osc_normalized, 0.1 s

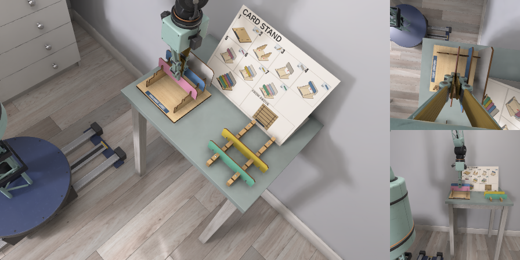R 641 -358 104, 0 1 -100, 100 -1 0, 3. Base. Camera 86 -821 947, 44 26 -86, 69 -71 14

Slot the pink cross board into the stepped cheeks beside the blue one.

[0.000, 0.000, 0.000, 0.000, 0.000, 0.000, 0.80, 0.000, 0.000, 0.000]
